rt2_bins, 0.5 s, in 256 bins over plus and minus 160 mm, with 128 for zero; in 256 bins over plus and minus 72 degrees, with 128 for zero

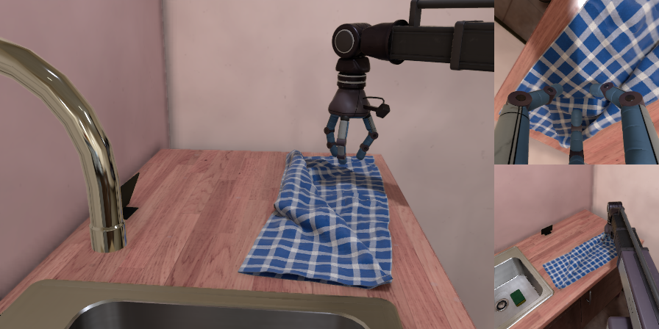R 56 -654 70, -1 -3 -100, 81 -59 1, 46, tips 0 -32 147, 27 15 147, -26 15 147. Camera 896 -37 369, -63 -71 -30, -75 66 -1

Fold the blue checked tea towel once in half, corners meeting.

0 100 103 128 129 127 115 172 128 128 128 128 128 128 128 128 128
